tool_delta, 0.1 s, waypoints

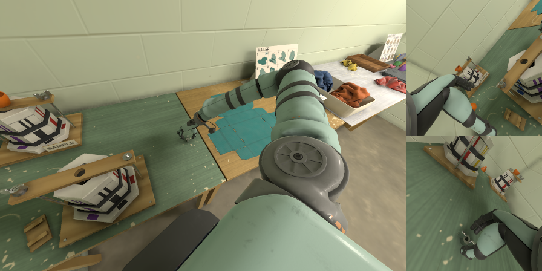R -26 541 413, 0 100 0, -100 0 -10, 37, tips 13 15 104, 18 64 105, 4 64 105. L -435 247 10, 0 100 0, 38 0 -93, 81, tips 13 11 103, 18 -88 105, 3 -90 105. Base. Head -42 46. Camera 570, 7 78 62, 100 -9 0

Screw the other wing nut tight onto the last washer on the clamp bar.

R500500506501500499496t500503500i500497500m500497500 L500500500499500502499i500499500m500500500 B500500500 E501500
